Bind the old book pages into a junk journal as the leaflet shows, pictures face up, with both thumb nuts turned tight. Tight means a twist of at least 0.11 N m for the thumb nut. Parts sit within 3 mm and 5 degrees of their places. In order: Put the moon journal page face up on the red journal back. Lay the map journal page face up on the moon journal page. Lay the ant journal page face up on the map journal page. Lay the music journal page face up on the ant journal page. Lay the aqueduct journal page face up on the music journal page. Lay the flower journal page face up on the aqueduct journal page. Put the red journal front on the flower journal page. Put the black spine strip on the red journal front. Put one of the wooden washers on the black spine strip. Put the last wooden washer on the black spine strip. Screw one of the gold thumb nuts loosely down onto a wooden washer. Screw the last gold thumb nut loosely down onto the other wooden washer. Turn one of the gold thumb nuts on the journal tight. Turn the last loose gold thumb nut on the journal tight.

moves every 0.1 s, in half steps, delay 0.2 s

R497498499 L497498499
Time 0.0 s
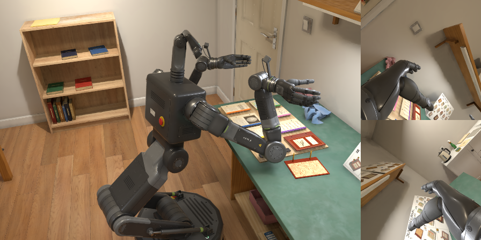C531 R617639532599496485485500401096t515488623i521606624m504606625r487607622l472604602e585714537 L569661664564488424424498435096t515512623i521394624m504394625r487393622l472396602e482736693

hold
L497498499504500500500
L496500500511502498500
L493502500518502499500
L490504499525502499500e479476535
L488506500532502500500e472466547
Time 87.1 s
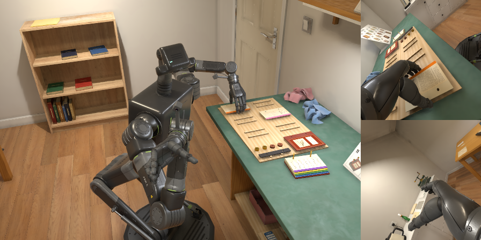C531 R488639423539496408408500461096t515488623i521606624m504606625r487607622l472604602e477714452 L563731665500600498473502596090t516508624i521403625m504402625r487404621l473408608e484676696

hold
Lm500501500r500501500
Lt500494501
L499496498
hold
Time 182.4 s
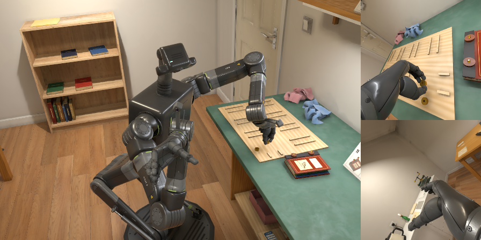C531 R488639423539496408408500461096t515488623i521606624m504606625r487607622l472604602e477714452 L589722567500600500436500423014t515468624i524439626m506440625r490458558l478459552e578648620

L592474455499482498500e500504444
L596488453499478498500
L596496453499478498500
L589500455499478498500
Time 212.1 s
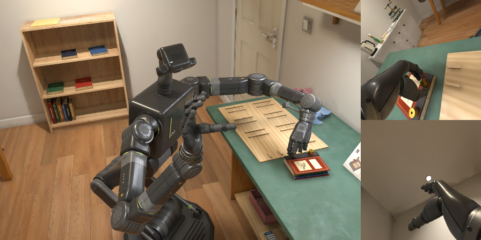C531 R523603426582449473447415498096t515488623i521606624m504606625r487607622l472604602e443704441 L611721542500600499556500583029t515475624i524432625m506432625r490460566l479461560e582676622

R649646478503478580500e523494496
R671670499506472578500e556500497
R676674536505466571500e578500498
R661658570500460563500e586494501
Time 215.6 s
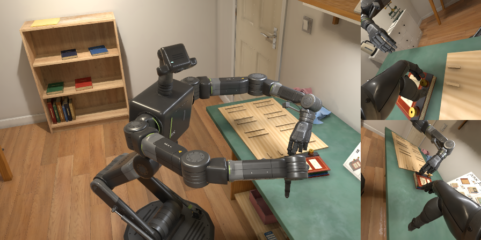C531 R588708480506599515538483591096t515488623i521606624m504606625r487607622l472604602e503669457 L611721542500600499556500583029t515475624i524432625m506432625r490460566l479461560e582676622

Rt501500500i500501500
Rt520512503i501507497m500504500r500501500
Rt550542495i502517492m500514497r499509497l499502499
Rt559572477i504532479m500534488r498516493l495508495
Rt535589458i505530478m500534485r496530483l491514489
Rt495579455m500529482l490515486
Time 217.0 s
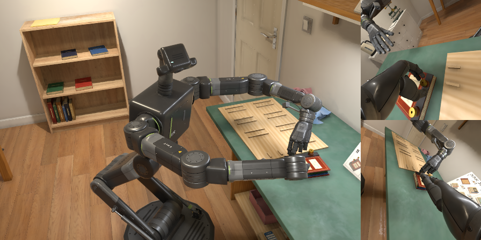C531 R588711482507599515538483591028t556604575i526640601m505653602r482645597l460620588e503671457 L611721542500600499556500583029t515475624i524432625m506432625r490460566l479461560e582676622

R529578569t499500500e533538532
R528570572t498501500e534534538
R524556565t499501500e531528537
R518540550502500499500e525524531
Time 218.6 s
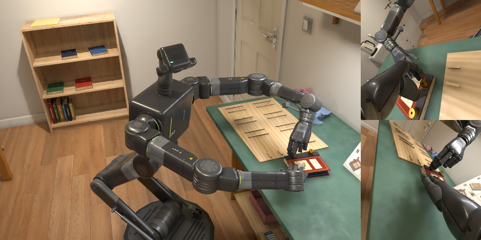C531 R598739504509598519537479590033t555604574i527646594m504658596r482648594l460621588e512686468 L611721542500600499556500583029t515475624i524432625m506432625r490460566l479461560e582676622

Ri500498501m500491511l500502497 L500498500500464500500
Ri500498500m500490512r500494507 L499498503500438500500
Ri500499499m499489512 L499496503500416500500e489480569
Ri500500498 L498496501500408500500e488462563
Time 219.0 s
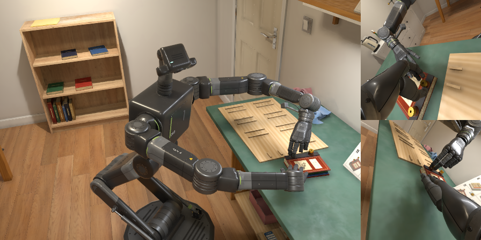C531 R598739504509598520537478590032t555604574i527645595m504657597r482647595l460621588e512687468 L611722542500600500542500591029t515475624i524432625m506432625r490460566l479461560e581676628

Ri500499498m500489512r501494507 L498496501500410500500
Ri499498503m500489512 L497498499498414501500
Rm500488513r501494507 L499496498498418501500e494464513
Rm500487514 L499496498498418501500e495452496
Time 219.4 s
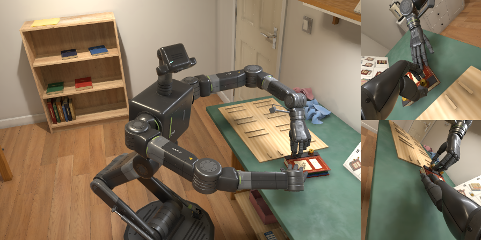C531 R598739504509598520537478590032t555604574i527645593m504657598r482646596l461621588e512687467 L611722543500600501489499599029t515475624i524432625m506432625r490460566l479461560e579670637

Ri500499502m500486514 L500496500500416500500
Ri500499502m500486514r501493506 L500496500500412500500
Ri500499502m500486514 L498500501500406500500
L500498500500400500500e509482437
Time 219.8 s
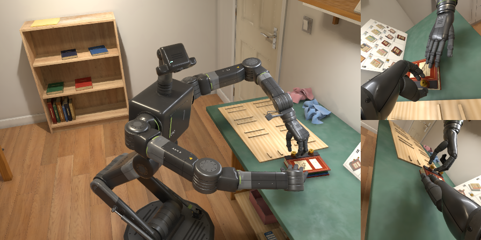C531 R598739504509598520537478590030t555604574i527643596m504655599r482645597l461621588e512686468 L611721543499600500431500572029t515475624i524432625m506432625r490460566l479461560e578661636

Rm500486514 L500498500502396499500
Ri499500501m500485515r500496505 L500498500502392499500
L498498501502392499500e503496403
L496498500501392502500
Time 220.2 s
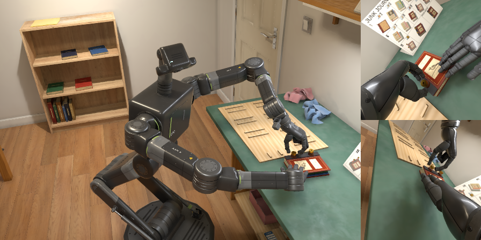C531 R598739504509597520537477590030t555604574i527643597m504655600r482644597l461621588e512687468 L611721543500600499401500511029t515475624i524432625m506432625r490460566l479461560e580659622

Ri499497503m500484516r501494507 L496498500501396502500e495506404
Ri498496504r501494506 L496500500501412502500
Ri499497503m500483516 L496500500503434501500e491504441
Ri499500499r501495505 L497500502503462501500
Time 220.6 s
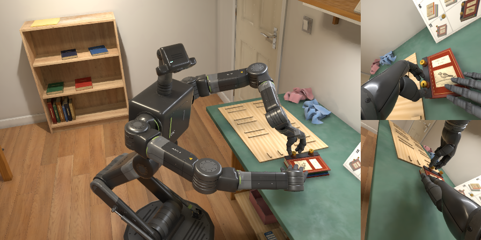C531 R598739504509597521537477590030t555604574i527643597m504655600r482644598l461621588e512686468 L611721543501600499418500442029t515475624i524432625m506432625r490460566l479461560e580660605

L498496501501484502500
L498498501
Ri499500501m500483515
Ri499500500r501496505
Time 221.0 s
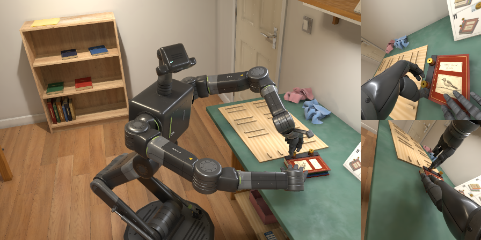C531 R598739504510597521537477590030t555604574i527643597m504654601r482644598l461621588e512686468 L611721543500600500434500424029t515475624i524432625m506432625r490460566l479461560e579660600

Ri499500501m500483516
Rr501496504
Ri500499501m500483516r501497504 L499498498
Ri500498502m500482516
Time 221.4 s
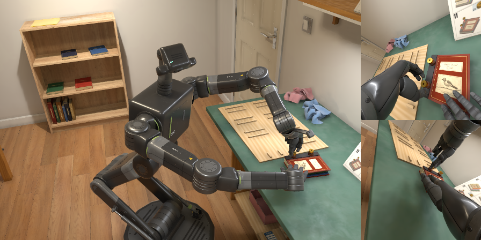C531 R598739504510597521537477590030t555604574i526644596m504654601r482644599l461621588e512686468 L611721543500600500435500424029t515475624i524432625m506432625r490460566l479461560e579660600

hold
Ri501499500r501493507
Rm500482516r500497502
Ri501500500
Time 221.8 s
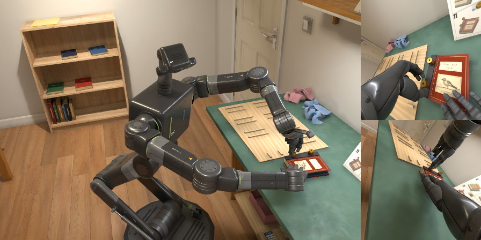C531 R598739504510597521537477590030t555604574i526643597m504654601r483644599l461621588e511686468 L611721543500600500435500424029t515475624i524432625m506432625r490460566l479461560e579660600

Rr500497503
Rr500498502 Lt500495500i499504500m500505500
L500498500i499510500m500510500
Rm499482517 Lt500495500m500504500
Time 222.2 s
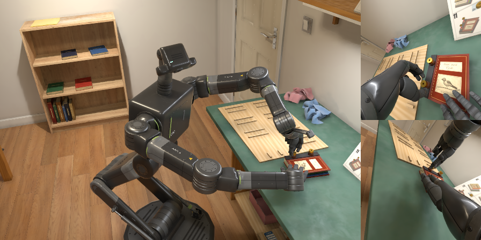C531 R598739504510597521537477590030t555604574i527643597m505654601r482644598l460621587e512686468 L611721543500600500435500424028t515475624i524432625m506432625r490460566l479461560e579660600

Rr500498502 Lt499500500i500504500m500505500
Ri499500500 Lt500498499i500499500m500501500
Lt500493498i500500499m500503499r500499498l500499498
Rm500481517 Lt500494498m500501499r500500497l500500497
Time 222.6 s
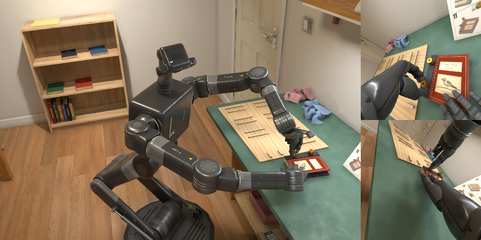C531 R598739504510597521537477590030t555604574i527644597m504654601r482644598l460621587e512686468 L611721543500600500435500424018t515472625i523440625m506439625r490460566l479461560e579660600

Lt500494499
Rl499503496 Lr500500497l500500497
Rm500480517 Lt501494499i500501500m500501500r500500497
Ri500499501r501498503l500502498 L501498502500512500500t501493498i500502500m500502499l501499498
Rm500480518l500501498 L501498502500530500500t501492498r500500497l501499498e502488520
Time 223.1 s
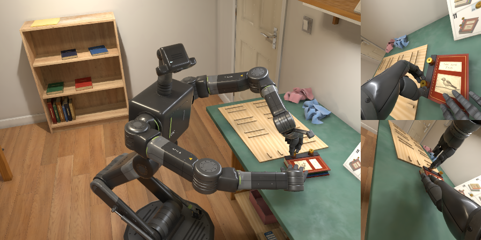C531 R598739504510597521537477590030t555604574i526644596m504654601r482644598l460622587e512686468 L611721543500600500435500424016t515470624i524440624m506440624r491460563l479461557e579660600

Rr501498502l500502498 L501498502500556500500t500491497i499503499m500503498l501499498
Rm500480518l500500499 L501498502500584500500t500490497i499503499r499500497l500500498
Rl500499501 L501498502500602500500m500503499r499499498l500500498e506488585
L501498502500608500500t500490497i500504499m500504499l500499498
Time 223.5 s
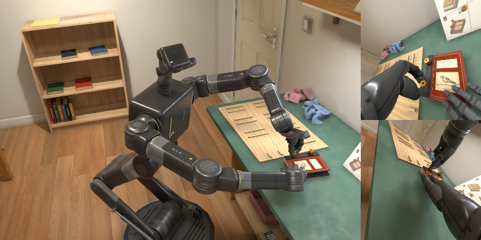C531 R598739504510597521537477590030t555604574i527643597m504654601r482644598l460624584e512686468 L611721543500600500417500445014t516469624i523440625m506441624r491460559l479460554e580658608

Rm500479518 L500498500499608498500r500499499
L500498500497608499500r500499499l500499499e495510598
L500498500498610501500
Rm500479518 L500498500500606500500
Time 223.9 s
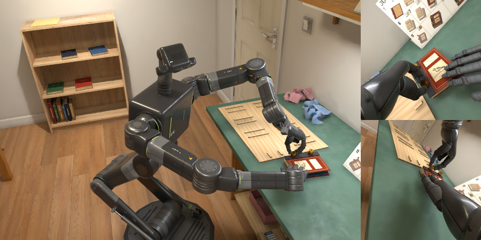C531 R598739504510597521537477590030t555604574i527643597m504654601r483644598l460623585e512686468 L611721543500600500400500506014t516469624i524440625m507441624r490459557l479459552e580657622

Rr500498502 L499498498499600498500r500499499e491510552
L499498498497590499500
L499498498497582499500
Rm500479518r500500501 L499498498498578501500
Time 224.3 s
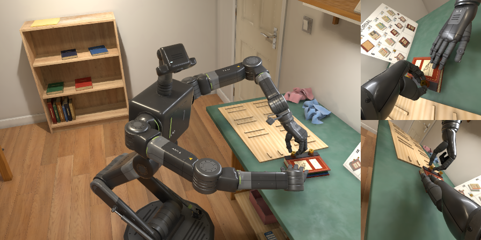C531 R598739504510597521537477590030t555604574i527643597m504654602r483644598l460623585e512687468 L611722543500600501430499571013t516469624i524440625m507441624r490458557l478459551e578660636

L499498498498578501500e509558492
Rr500499502 L497498499500582500500e511574480
Rr500499501 L497498499500588500500
Rr500498502 L497498499500594500500
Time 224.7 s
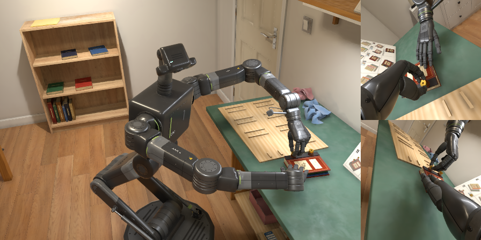C531 R598739504510597521537477590030t555604574i527643597m504654602r482645598l460623585e512687468 L611721542500600500478500598013t516469624i524440625m507441624r490458556l478459551e579667638

L497498499497588499500
Rr500500501 L497498499497572499500
Ri500501500 L497498499500546500500t500493499m499503499r500499500
Rr500500499 Lt500496499i499502499m500502499
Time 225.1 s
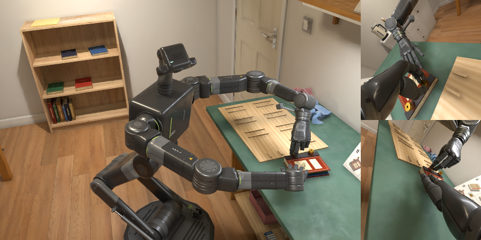C531 R598739504510597521537477590030t555604574i527643597m505654602r482644598l460623585e511687467 L611721542500600500539500592013t515468623i524440625m507440625r490458556l478459551e581676628

Lt500498500i500501500m500501500
Rr500500499 Lt500500499i500499500m501500500r500501500
Ri500500499r500500501 Lt500501500i500499500m500499500
Rr500500501 Lt500501500i500498500m500498500
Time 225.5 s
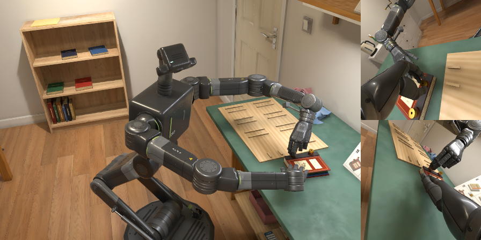C531 R598739504510597521537477590030t555604574i527644597m505654602r482645597l460623585e511687467 L611721542499600499556501583014t515469624i524440625m506440625r490457556l478459551e582677622

Ri500499500m500478519 Lt500502500i500497500m500497500
Rr500500499 Lt500503500i500496500m500496500
Ri500500501r500501499
Rr500500499 Li500496500m500496500r500500503l500500503
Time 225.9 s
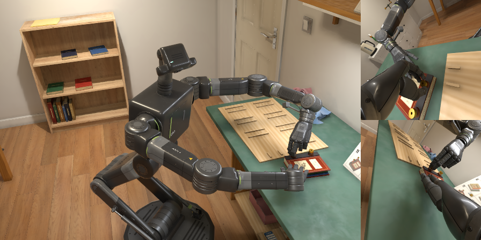C531 R598739504510597521537477590030t555604574i527644596m504654602r482645598l460623585e511686467 L611721542499600500556501583018t515471624i524438625m507438625r490458556l478459551e582677622

Rr500499501 Lm500497500r500501504l500501503
Rr500499501 Lt500501500i500497500m500497500r500501507l501502506
Ri500501499 L497498499500482500500l500501503
L500498500500458500500r500501504l500500503
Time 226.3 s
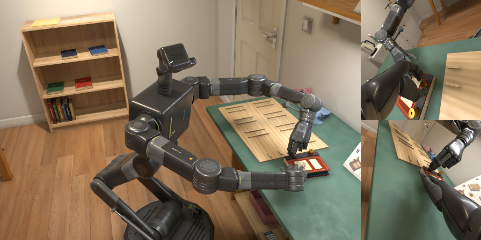C531 R598739504509597521537477590030t555604574i527644597m505654601r482645597l460623585e512687468 L611721542499600500556501583025t515473624i524433625m507433625r490459559l478459553e582677622

L501500502502430499500l500500502e492486565
Ri500500499m499477520 L500498500500412500500r500500502
L497498499499406498500
L497498499497412499500l500500501
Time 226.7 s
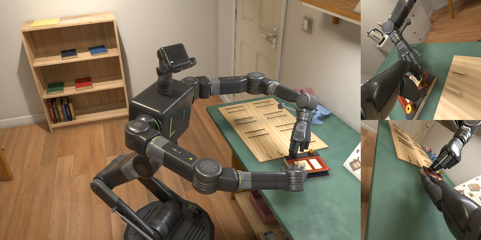C531 R598739504509597521537477590031t555604574i527645595m505654601r482645597l460623585e512687468 L611722542500600501532500595028t515474624i524432625m507432625r491460564l478460557e581676629

Ri500500499 L499498498498416501500e491464528
Rm500477519 L500498500498418501500
L500498500500416500500e499478498
L499498498500414500500l501501501
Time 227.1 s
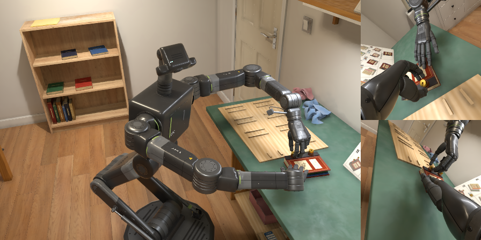C531 R598738504510597521537477590029t555604574i527643598m504654602r482645597l460623585e512687468 L611722543500600500471500596028t515474624i524432625m507432625r490460566l478460559e579670639

L499498498500406500500
Ri500502497 L499496498500402500500
L500498500500398500500
Ri500502496m500478518 L500498500502394499500e510484411
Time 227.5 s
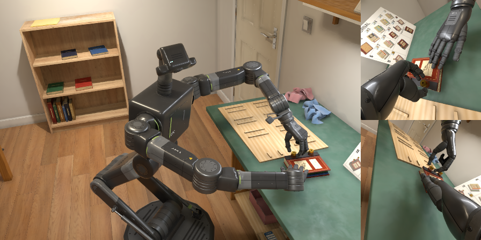C531 R598738504510597521537477590029t555604574i527642599m504653602r482645597l460623585e512687468 L611722543500600499417500555028t515474624i524432625m507432625r490460566l479461560e580666634

Ri500502496 L500500500503392501500
Ri500502495 L499496498503390501500
Ri500503494 L496500500501390502500e498506397
Ri500504494m500478518 L496500500503398501500e490492408
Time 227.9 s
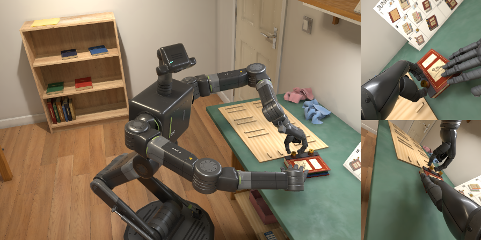C531 R598738504510597521537477590029t555604574i527643598m504653602r482645597l460623585e512687468 L611721543500600499400500495028t515474624i524432625m507432625r490460566l479461560e581664621

Ri500500501 L497500502503416501500e486478418
Ri500498504 L497496499503440501500e486478441
L498496501501468502500
L498498501
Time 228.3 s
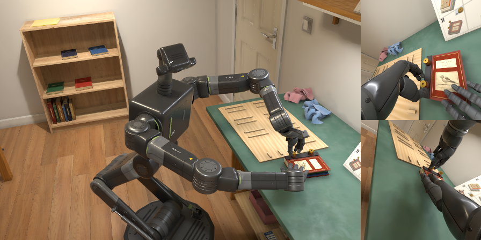C531 R598739504510597521537477590031t555604574i527647592m504654602r482645597l460623585e512687468 L611722543500600499426500432028t515474624i524432625m507432625r490460566l479461560e580663603

hold
hold
Lm500501500
Lt500494500i500506500m500507500
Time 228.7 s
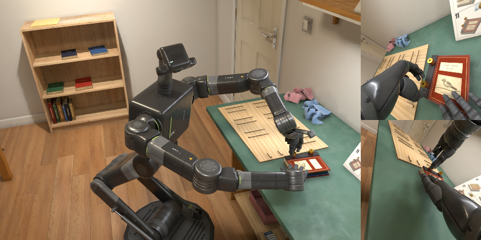C531 R598739504510597521537477590030t555604574i527644597m504653602r482645597l460623585e512686468 L611721543500600500437500423028t515474624i524432625m507432625r490460566l479461560e579662599

Rm500477519 Lt500493501i500507501
Lt501496500i499501500m500501500l500500499
Lt501493498i499500499m500501499r500500497l500500498
Lt501491497i499501499m499501499l501500497
Li500502499
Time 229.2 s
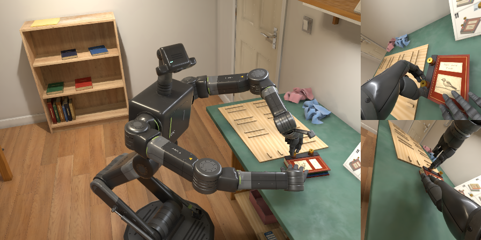C531 R598739504510597521537477590030t555604574i527644597m504654602r482645597l460623585e512686468 L611721543500600500436500423019t515471625i524436625m507437625r490460566l479461559e579662599

Lt501490497i500504499m500504499r500500497l501500497
Lm500503499
Lr499500497l500500497
L502498503500502500500r499500497
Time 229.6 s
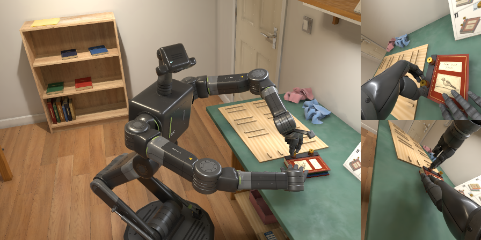C531 R598739504509597521537477590030t555604574i527644597m504654602r482645597l460623585e512686468 L611721543500600500436500423015t515468624i523438624m506439624r491460562l480461556e579662599

L502498503500518500500l500500498e499478510
Rm500477520 L502498503500542500500r500499497l500499498e499464526
L502498503499570498500
L504498502499592498500
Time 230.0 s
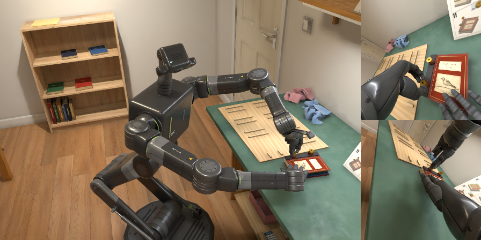C531 R598739504509597521537477590030t555604574i527644597m504654602r482645597l460623585e512686468 L611722542499600500433500426015t515468623i523438624m506439624r490460559l479461554e579660600

L504498502500606500500r500499499l500499499
L503498501500608500500
L503498501499608498500r500498499l500499499
Rm500477519 L503498501499608498500l500499499e494512596
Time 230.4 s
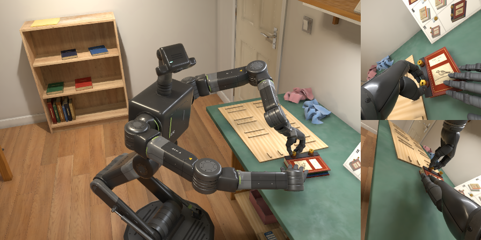C531 R598738504510597521537477590030t555604574i527644597m504654602r482645597l460623585e512686468 L611722543499600500403500475015t516468623i523438624m506440624r490459557l479460552e580657614

L503498501497606499500t499491498
L502498499498600501500
Rm500477519 L502498499497592499500
L501498497497586499500i499503500
